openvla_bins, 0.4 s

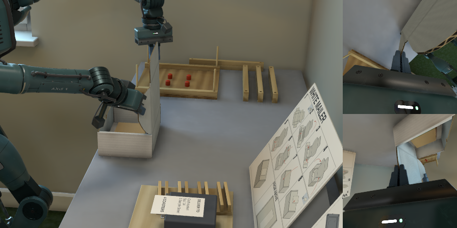R -86 -11 1542, 42 31 85, -85 -19 49, 2. L -53 -157 1811, 3 93 36, -95 13 -27, 2. Base. Camera 1575, 2 -92 -40

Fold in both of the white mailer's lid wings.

119 126 134 130 166 137 10 119 130 125 126 94 107 10 128 128 128
